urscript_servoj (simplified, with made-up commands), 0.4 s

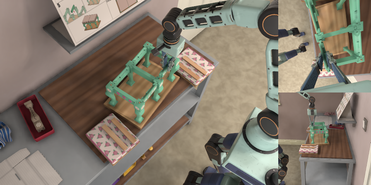R joints 21 24 18 104 -13 53 -87, 499 -71 999, 0 -5 -100, 100 0 0, 14. Torso joints 369. Base. Camera 204 609 1966, 28 -44 -85, -82 -57 2
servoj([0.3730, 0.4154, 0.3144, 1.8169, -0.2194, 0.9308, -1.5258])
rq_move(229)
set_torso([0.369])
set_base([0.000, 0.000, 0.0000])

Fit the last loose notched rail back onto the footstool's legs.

servoj([0.3659, 0.4246, 0.3125, 1.8237, -0.2243, 0.9156, -1.5152])
rq_move(255)
